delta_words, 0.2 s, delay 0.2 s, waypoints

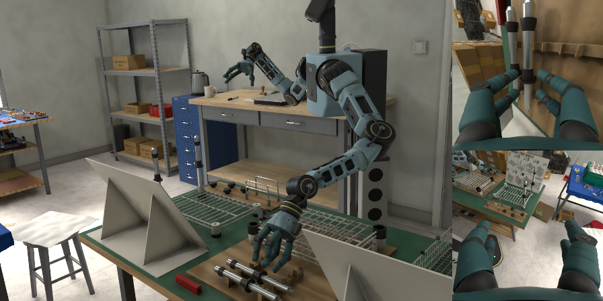R 46 208 2026, -39 55 -74, -91 -11 39, 112, tips 19 -66 131, 19 66 131, -19 66 131, -19 -66 131. L 64 565 966, -51 70 -50, 50 72 48, 28, tips 19 22 130, 19 -22 131, -19 -22 131, -19 22 130. Base. Camera 627, -2 26 96, 100 7 0

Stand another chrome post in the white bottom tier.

R right 0 L left 15 down 21 near 15 tipaway 0 close 1i500501500m500501500r500500500 B500500500
